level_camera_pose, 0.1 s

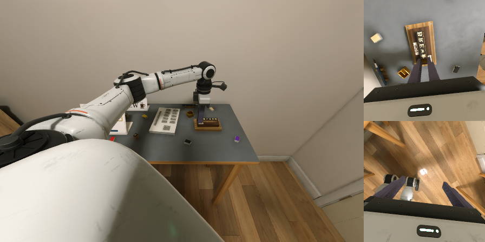R 396 315 -69, 0 100 0, 71 0 -71, 128. L 100 429 509, 0 100 0, -1 0 -100, 19. Head 45 41. Camera 1262, 0 66 75, 100 0 0
R599579233500600500571500429128 L525607377500600500499500400019 E500500

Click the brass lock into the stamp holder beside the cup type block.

L525608377500600500499500400000
